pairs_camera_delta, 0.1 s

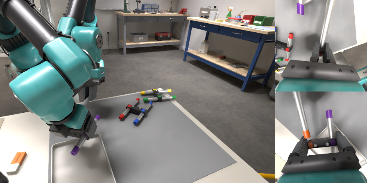R -171 103 473, 6 56 83, 98 14 -16, 80. L -171 14 593, -7 95 31, -98 -12 16, 14. Camera 398, 4 -87 -49

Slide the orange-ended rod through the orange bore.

R: position x=+0 y=+0 z=+0 grip=-10 | L: position x=+0 y=+10 z=+3 rotation rx=-0.7 ry=+0.4 rz=+0.3 grip=-14
